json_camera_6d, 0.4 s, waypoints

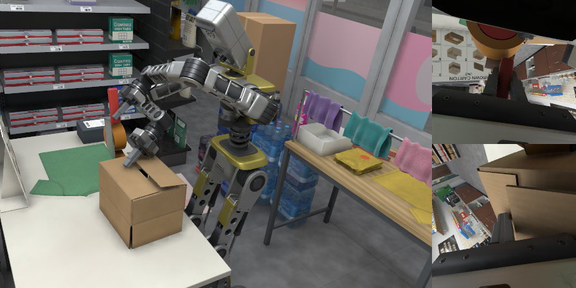R -313 70 1390, -55 76 -36, 37 60 70, 0. L -378 -107 1470, -60 76 -25, 59 22 -78, 22. Base. Camera 956, 12 -88 -46
{"right": {"position": [-0.313, 0.070, 1.390], "rotation": [-0.750, -0.251, 0.612, 0.372, 0.605, 0.704], "gripper": 0.000}, "left": {"position": [-0.378, -0.107, 1.470], "rotation": [0.534, 0.616, 0.579, 0.592, 0.216, -0.776], "gripper": 0.022}, "base": [0.000, 0.000, 0.000]}

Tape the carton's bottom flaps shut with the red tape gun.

{"right": {"position": [-0.313, 0.073, 1.392], "rotation": [-0.750, -0.250, 0.613, 0.373, 0.606, 0.703], "gripper": 0.000}, "left": {"position": [-0.375, -0.116, 1.462], "rotation": [0.542, 0.620, 0.567, 0.595, 0.193, -0.780], "gripper": 0.000}, "base": [0.000, 0.000, 0.000]}
